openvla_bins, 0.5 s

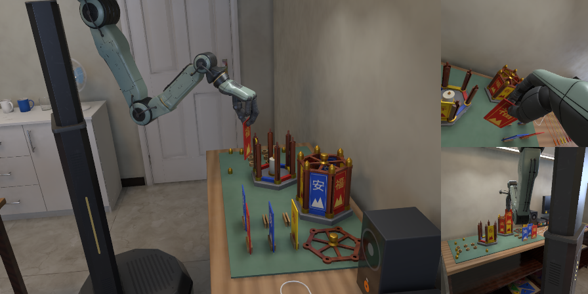R 98 -98 1348, 15 93 34, 90 1 -43, 0, tips 19 47 148, 31 64 150, 8 65 149, -14 51 68. Base. Camera 774, -7 -92 -38

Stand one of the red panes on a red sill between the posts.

147 74 200 133 181 149 0 128 128 128 128 128 128 128 128 128 128 128 128 128 128 128
